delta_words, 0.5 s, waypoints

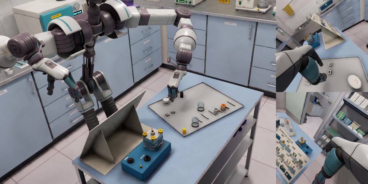R -362 610 1002, 0 100 1, 93 0 -37, 119, tips 21 -14 152, 30 130 154, 6 130 155. L 139 963 1454, 0 100 0, 47 0 88, 17, tips 21 -32 153, 23 -84 155, 8 -55 93. Base. Camera 1075, -5 53 85, 100 8 0

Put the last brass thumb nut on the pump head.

R down 1 tipaway 0t500500500i500500500m500500500 L right 4 down 54 away 136 ccw 15 open 1t500500500i500500500m500500500 B500500500
